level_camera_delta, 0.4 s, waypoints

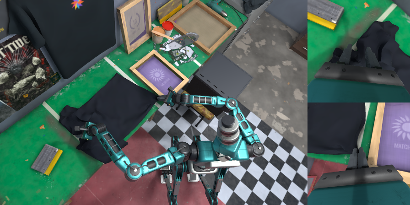R 214 1254 593, -68 67 30, 40 0 92, 6. L -289 1232 317, -65 76 9, 14 0 99, 42. Camera 1319, 12 91 40, 99 -14 0

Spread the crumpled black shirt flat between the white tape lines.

R500500500500500500499 L461555518500509502500
